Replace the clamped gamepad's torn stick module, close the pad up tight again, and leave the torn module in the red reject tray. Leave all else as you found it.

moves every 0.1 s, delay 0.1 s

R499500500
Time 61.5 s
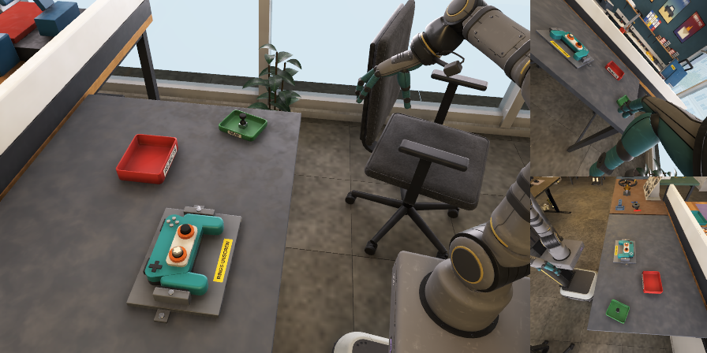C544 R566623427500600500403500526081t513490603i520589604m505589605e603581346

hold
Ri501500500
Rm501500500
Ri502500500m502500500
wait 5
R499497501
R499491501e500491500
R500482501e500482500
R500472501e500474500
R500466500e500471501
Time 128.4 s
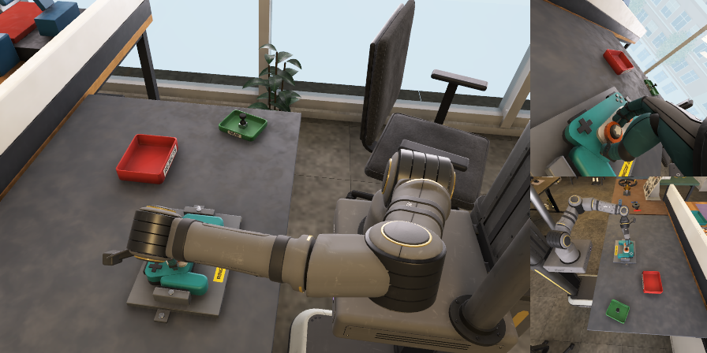C544 R463659355500600499517501598039t512514605i520565605m505565605e538606317

R500499502501570500500e443497547
R500498502500555500500t500505500i500495500m500495500e456495542
R500497502500535500500
R500497501499518500500t500505500i500495500m500495500
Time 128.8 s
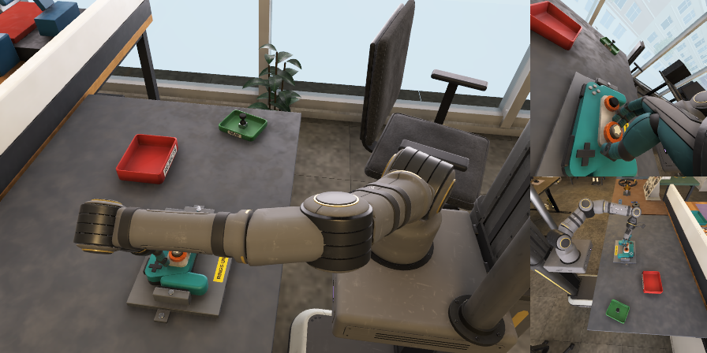C544 R463659356500600501573500569032t512517605i520561605m505562605e524605329

R500498501t500505500i500495500m500495500
Rt500505500i499500500m500500499
Rt501506499i499497500m500497499
Rt501513496i499493498m500493497
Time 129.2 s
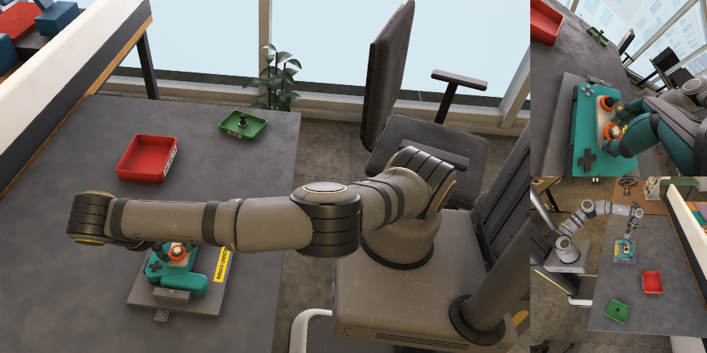C544 R463658356500600500577500564028t512520605i520561606m505561605e523605331

Rt502519494i499488497m500489497
Ri499489497
Rt502519494i498489497m500489496
hold
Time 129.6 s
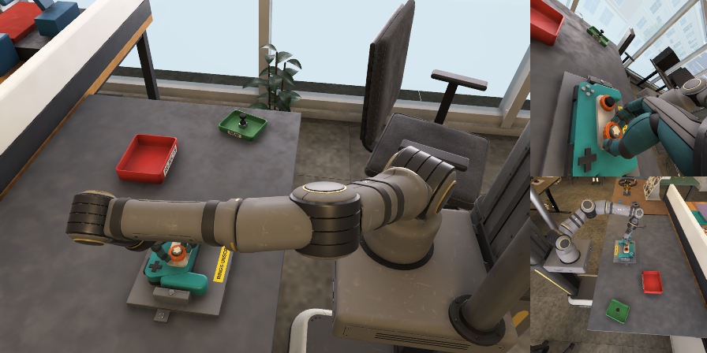C544 R463658356500600500577500564026t513521604i520559605m506559605e522605331

hold
R499500501500487500500
R499500501500472500500
R499500501500454500500e534481478
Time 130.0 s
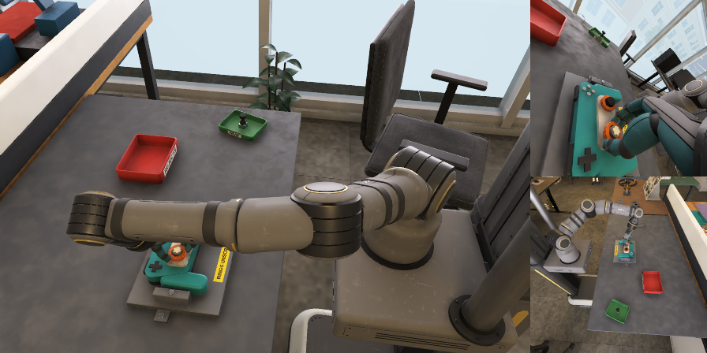C544 R463659356500600500570500571026t513521604i520559605m506559605e524604329

R500499501500441500500
R500498500500433500500
R500498500501430500500
R500499500501430500500e553459498
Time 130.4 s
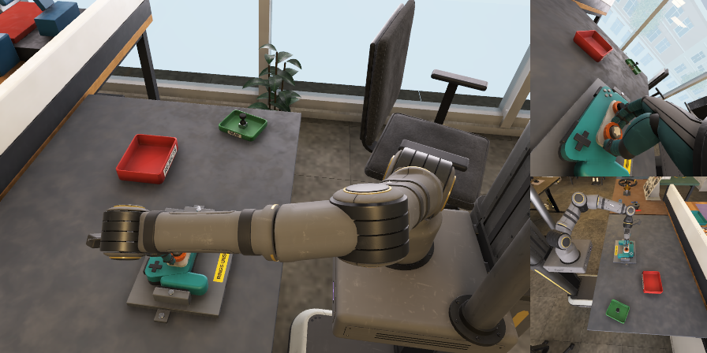C544 R463658356499600499515501599026t512521604i520559605m506559605e538595322

R500499500501432500500
R501500501501436500500
R501500501501441500500
R501500500501448500500
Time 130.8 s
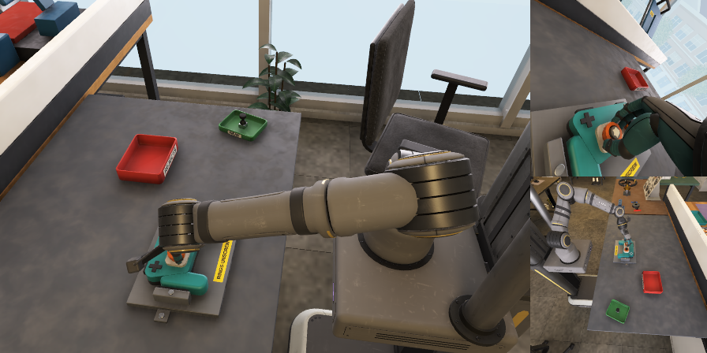C544 R463658356500600499448501586026t513521604i520559605m506559605e551582326

R501499500500455500500
R501499500500463501500
R500498501500471501500
R500498501500478501500
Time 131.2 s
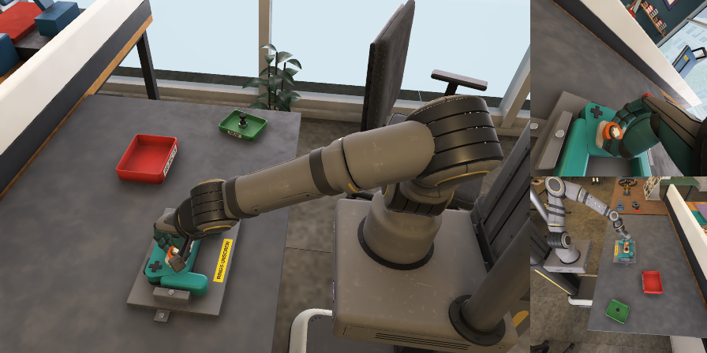C544 R463658355500600500417500556026t513521604i520559605m506559605e555573337

R500498501500485500500
R500499501500490500500
hold
Rt500520494m499490497
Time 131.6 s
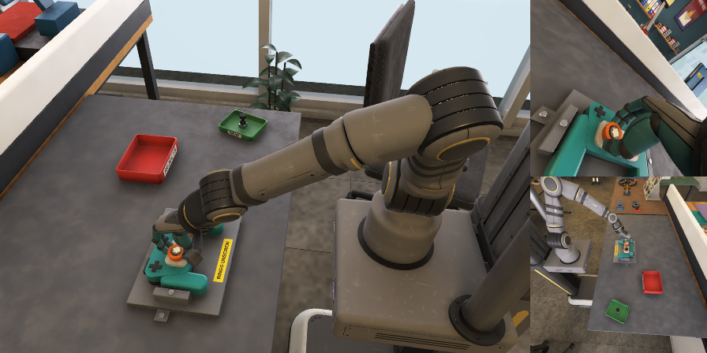C544 R463658355500600500410500544026t513521604i520559605m506559605e555570341

hold
hold
R500497501
R500493501
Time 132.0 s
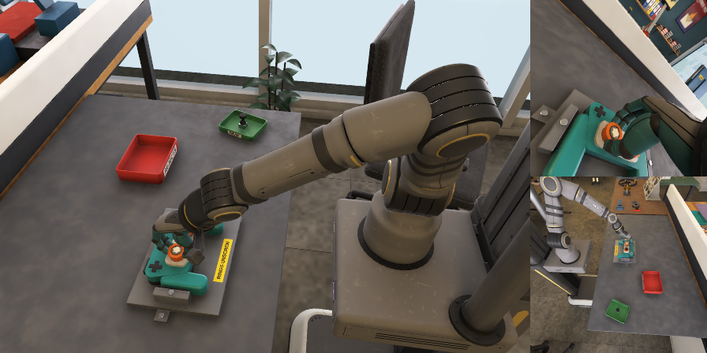C544 R463657356500600500410500543025t512521604i520559605m504559605e555570342

R500487501
R499483501
R500482500
R499485501
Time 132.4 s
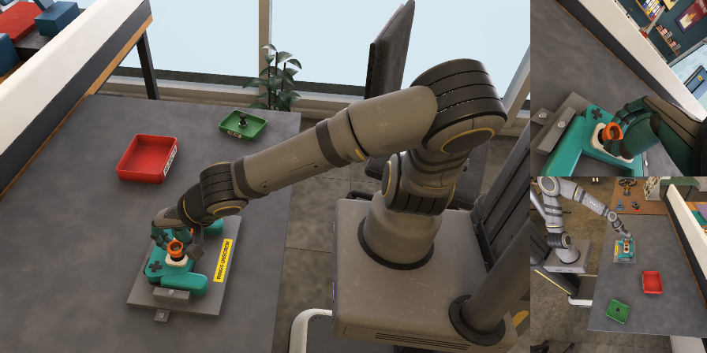C544 R463653356500600500410500543025t511521604i520559605m504559605e557569343

R500490501
hold
hold
hold
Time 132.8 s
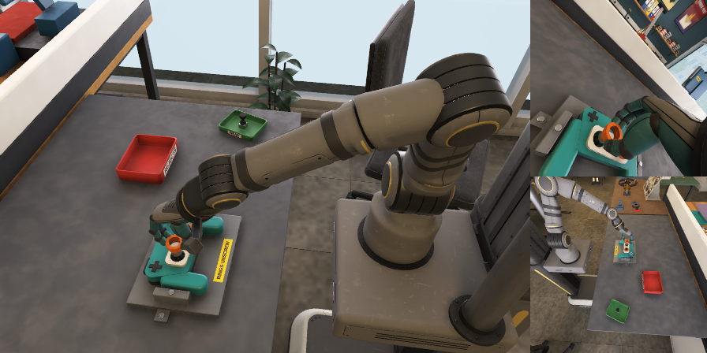C544 R463651356500600500410500543025t511521604i520559605m504559605e558568344

hold
R492499498500498500500
R483498495500494500500
R466498490500488500500
R450499486500481500500
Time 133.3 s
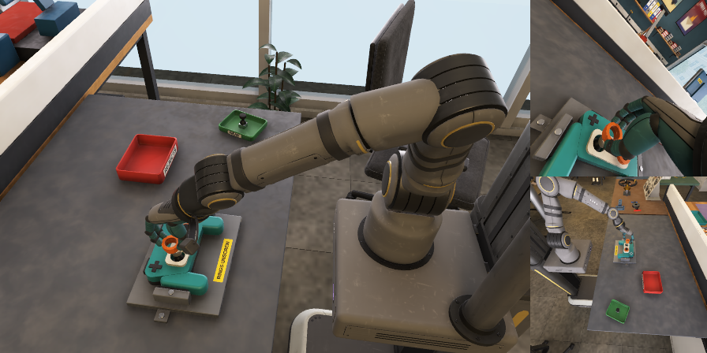C544 R459650354500600500408500539025t511521604i520559605m504559605e555569345

R437505482499476500500
R430512480499474500500e440525505
R435522482499476500500e441532501
R445532485499479501500e447536497
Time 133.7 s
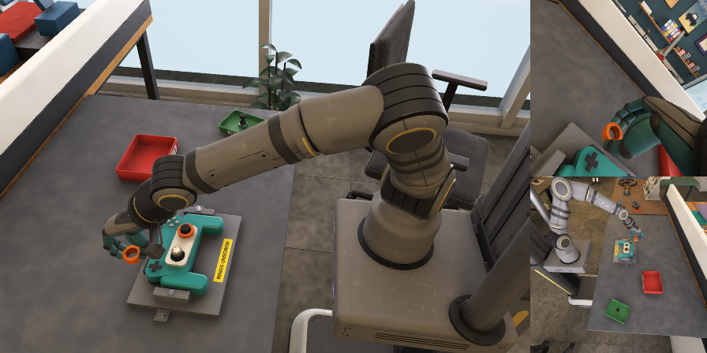C544 R440653348501600501401501515025t511521604i520558605m504559605e538575346

R463539490499485501500e460533495
R478541494t503519494e472528493
R490536497e482521493
R496528500499498501500e489514495
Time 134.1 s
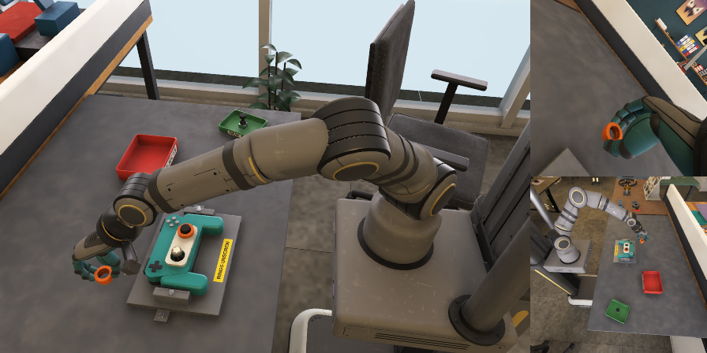C544 R431665346501600501400501503025t512521604i520559605m504559605e528584344

R499517501
hold
hold
hold
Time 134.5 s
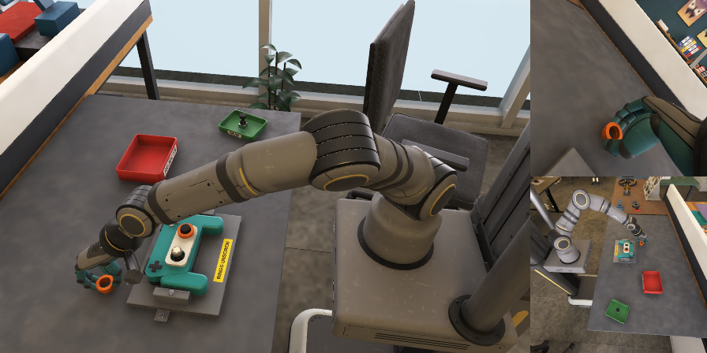C544 R431669346500600500400500502025t512521604i520559605m504559605e526586343

hold
hold
Rt500510498i500495499m500495499
Rt499500500i500499500m500499500
Rt500499500i500501500m500501500
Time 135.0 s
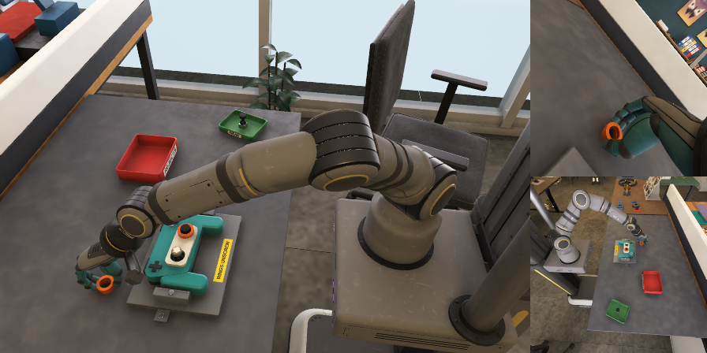C544 R431669346500600500400500502027t512520604i520559605m504559605e526586343

Rt500499500i499502500m500502500
Rt501499500i500503500m500502500
Rt500498500i500503500m500503500
Rt500493500i500507500m500507500
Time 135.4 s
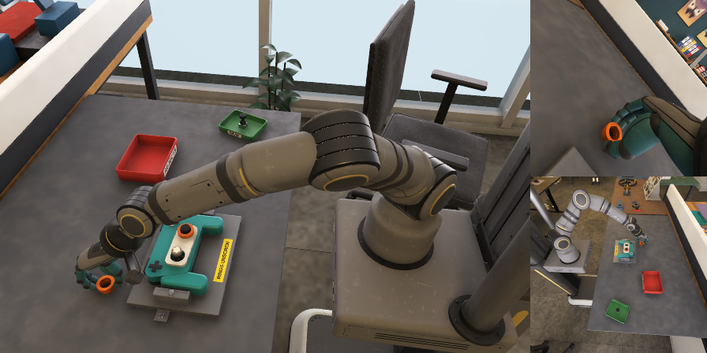C544 R431669346500600500400500502032t512518604i520562605m504562605e526586343

Ri500505500m501505500
hold
hold
hold
hold
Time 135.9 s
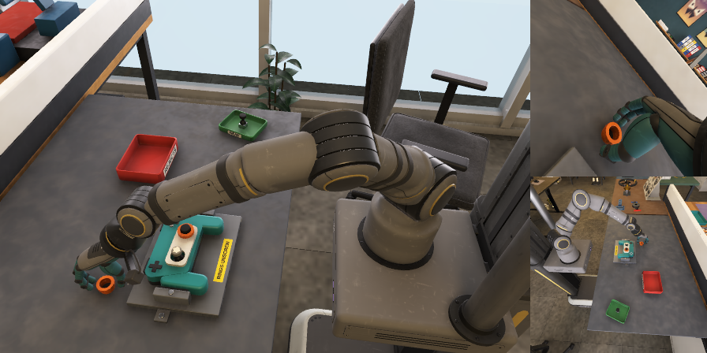C544 R431669346500600500400500502043t513512604i520567605m505567605e526586343

hold
Rt501500500
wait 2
R500492501t500501500i500499500m500499500
R500484501500501500500e506499492
R502471502500506500500e513498483
R506462504500513500500e520500474
R513460509500527499500
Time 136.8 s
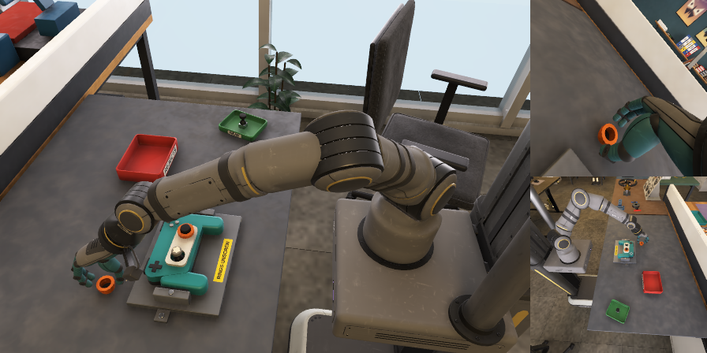C544 R431664346500600500400500504041t513512604i520566605m505566605e529586340

R520464514500542500500
R526474518500556500500
R530483520501564501500
R531490522501569501500e508544463
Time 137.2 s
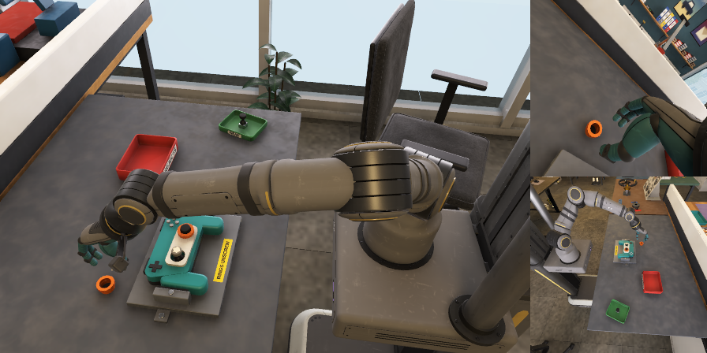C544 R437655350502600499411502545041t513513604i520566605m505566605e537592326

R532494523502571501500
R533497524502573500500
R534499524502573500500e478528501
R534500525502573499500e472519512
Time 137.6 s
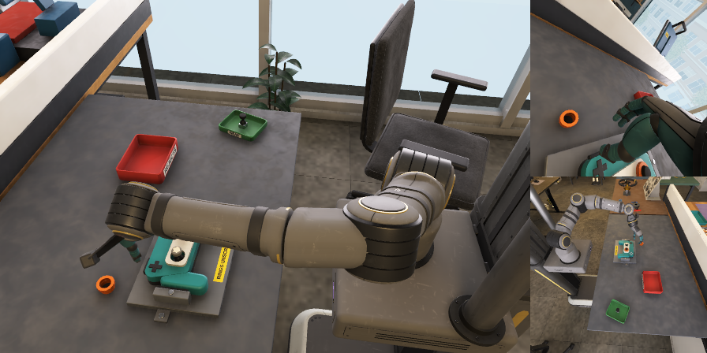C544 R446653356500600498464502593041t513513604i520566605m505566605e535604320

R534500525501573499500e469509521
R534500525501572499500e467501528
R533500524501571499500e469492534
R530500522501564499500e473492532
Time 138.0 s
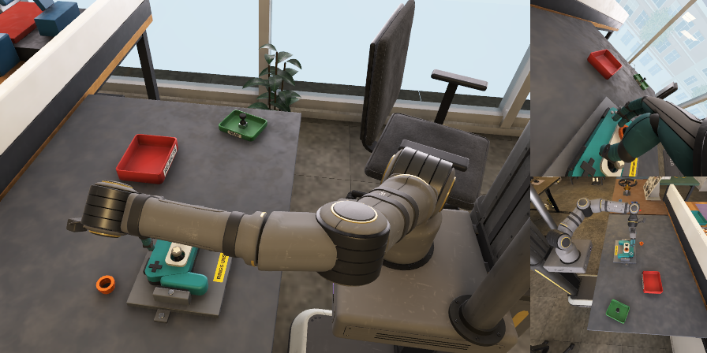C544 R456653363499600499538501593041t513513604i520566605m505566605e526605327

R526501519500555498500e479491530
R518507514500539499500e485493522
R511512509500524499500e491497514
R506516505
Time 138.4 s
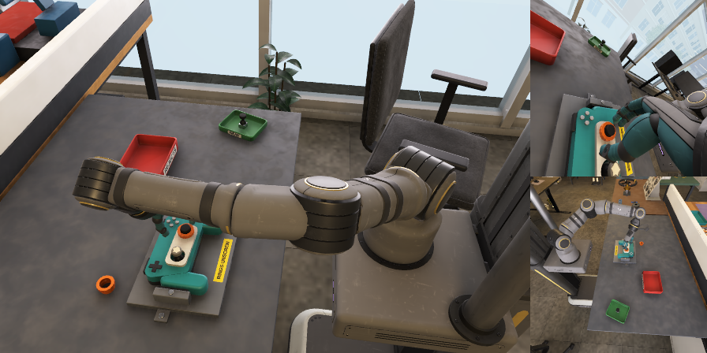C544 R464654368499600500581501559041t513513604i520566605m505566605e521603334

R503515503t500503500i500497500m500497500
R501511501t500505500i500495500m500495500
Ri500495500m500495500
R500503501t500504500i500495500m500495500
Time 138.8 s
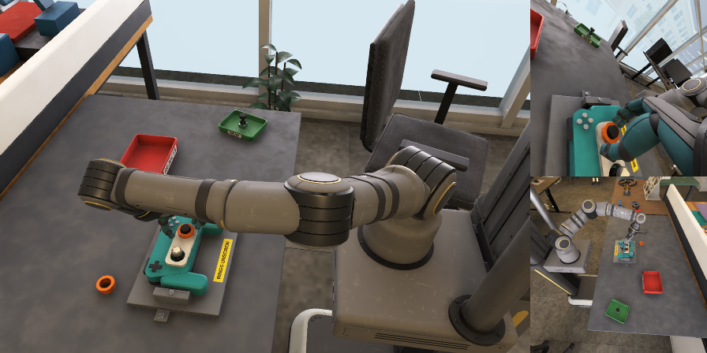C544 R465658369500600500584500554034t513516604i520563605m505562605e520604334

Rt500504500i499500500m500499500
Rt500504500i500501500
Rt500504500i500501500
Rt500504500
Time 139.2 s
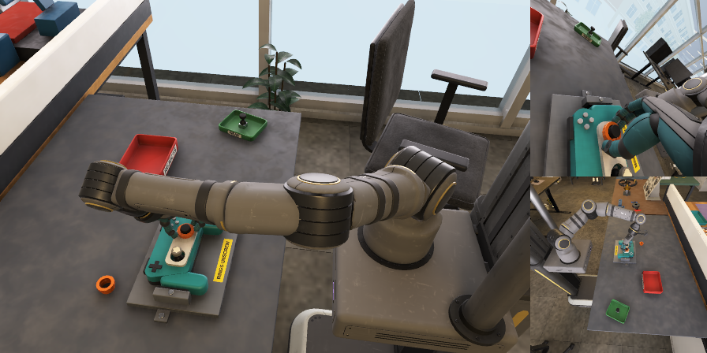C544 R465659369500600500584500554029t513521605i520562605m505562606e520604334

Rt500504499i500497500m500496499
Rt501509498i499494499m500493498
Rt501514496i499492498m500491497
hold
Rt501515496i499492499m500491498
hold
Rt501515496
Rt502516495i499491498m500491497
hold
R500500501499498500500t502517495m499490497
R500499501499486500500
R500499500500470500500
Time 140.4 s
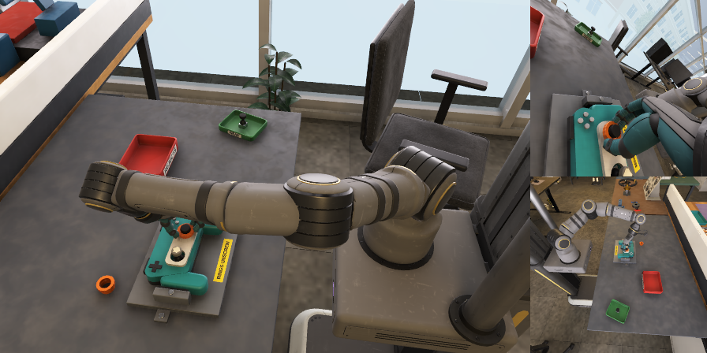C544 R465659369500600500583500556026t513522604i520560605m505559605e521604334

R500499500500451500500
R500499500500437500500t502518495i499491498e546473471
R500499500500428500500t502519494i499490497m501490496
R500499500500423500500
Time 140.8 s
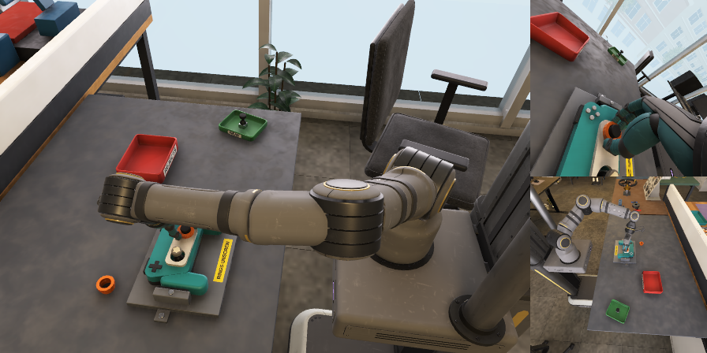C544 R465659369500600499540501592026t513522604i520560605m505559605e532597326

R500499501501422500500e557453499
R499499501501421500500
R499499501501421500500
R500500500501422500500
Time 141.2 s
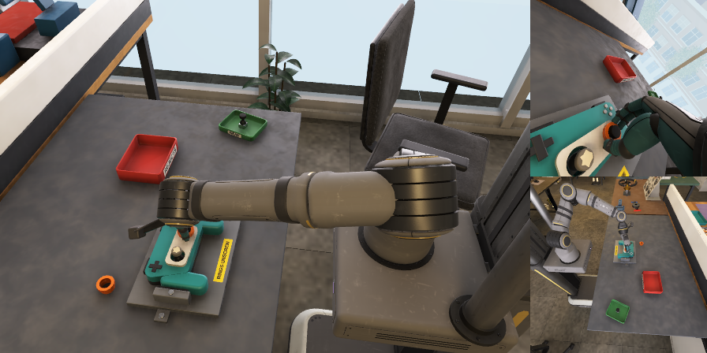C544 R465659369501600499461501592026t512521604i519559605m505559605e548582327

R500500500500425501500
R500501500500429501500
R500500500499440501500
R500499499500453501500
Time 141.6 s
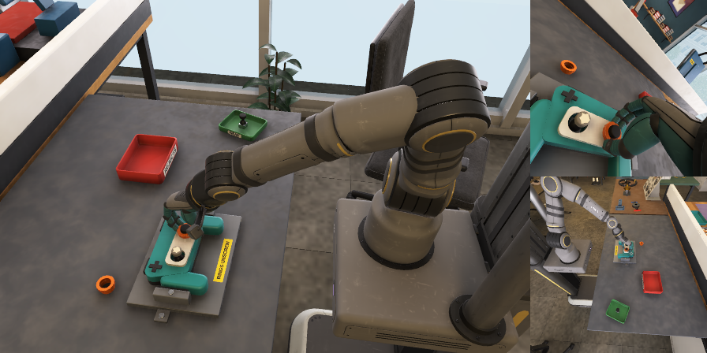C544 R466659369502600500408502540026t513521604i520559605m506558604e553567351

R499498499500465502500
R500498500500472501500
R500499500500475501500
R499499500499476500500
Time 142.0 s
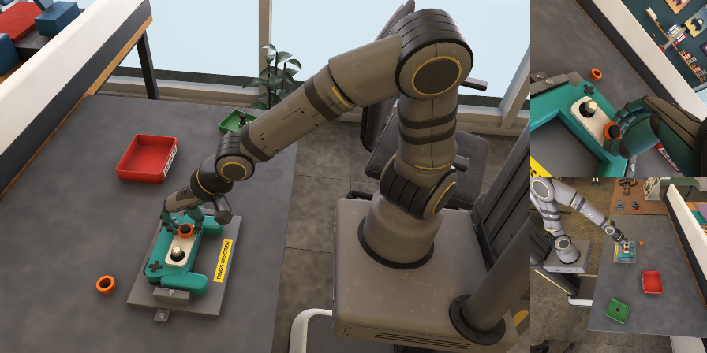C544 R466659369501600500400501506026t513521604i520559605m506558605e553564365

R499499500499474500500
R499499500499465500500
R499499499499455501500e481506496
R499499500499445501500e470512489
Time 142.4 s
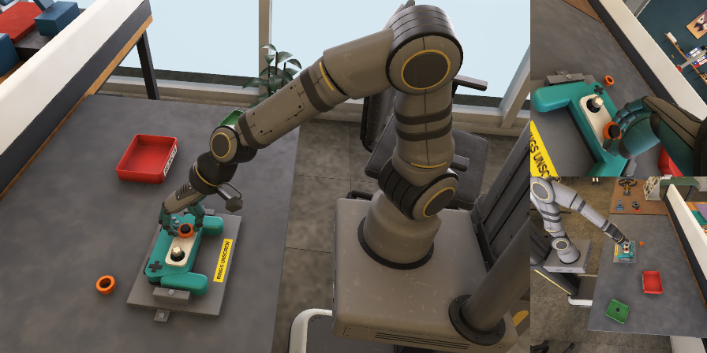C544 R466659369502600500403502474026t513521604i520560605m506559605e551564367

R498499500499438502500e458519479
R498499500499434502500e449528473
R499498500499435501500e445535470
R499498499499439501500e447540472
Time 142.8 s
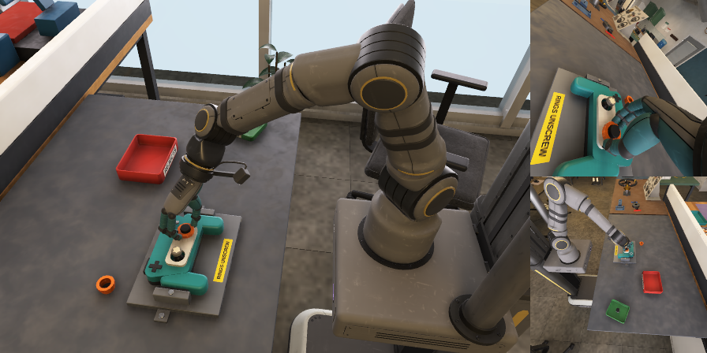C544 R465659370500600500439501421026t514521604i520560605m506558605e537571360

R500498499500446500500t501520494i499492499m499492498e453542475
R500498499500453500500e462538481
R500499500500462499500
R500499500500471499500
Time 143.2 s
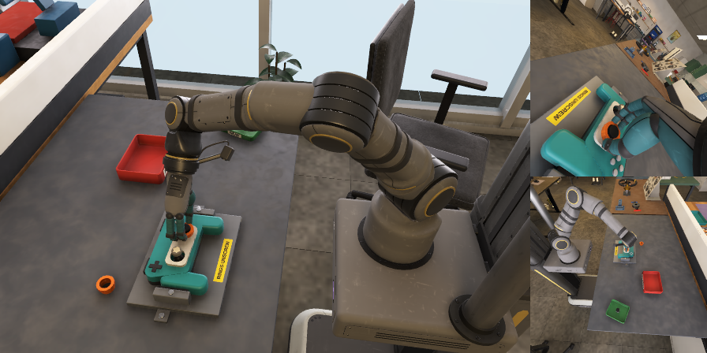C544 R465658369499600500486500401026t514521604i520560605m505558605e525582354

R501499500500479499500
R501499500500485499500
hold
hold
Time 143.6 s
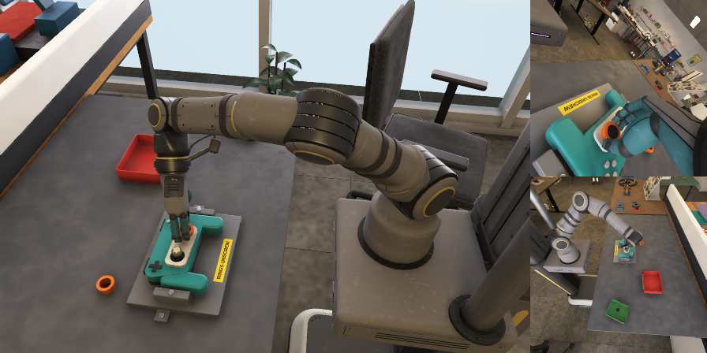C544 R465658369500600500506500400026t514521604i520560605m505558605e522585354

Rt500520494i500490498
hold
hold
R500496501
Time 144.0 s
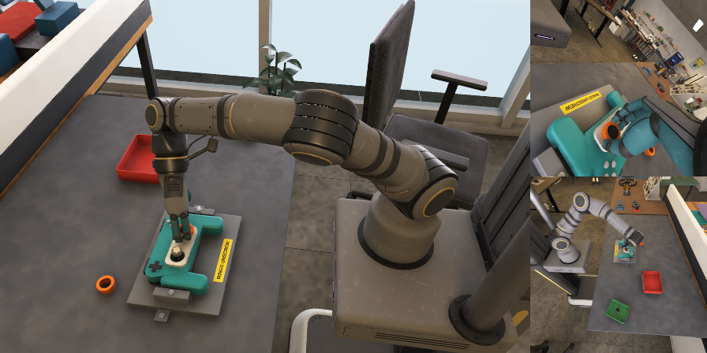C544 R465658369500600500507500400025t513521604i521560605m505559605e521586354

R500492501
R500487501t500514496i499494498m500494498
R500483501
R500483500
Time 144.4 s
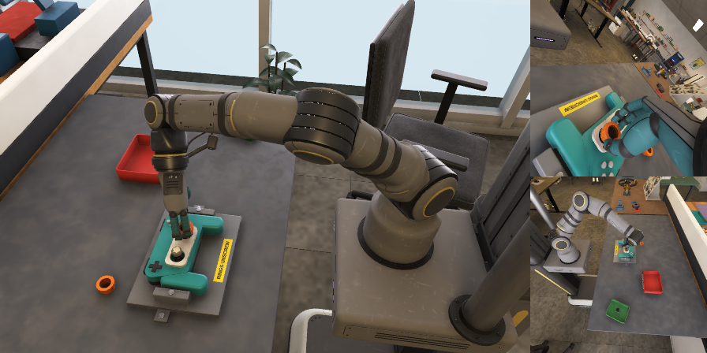C544 R465655369500600500507500400026t512521604i521560605m505559605e522585354

R500485500i498494499
R500490501
R500494501
hold
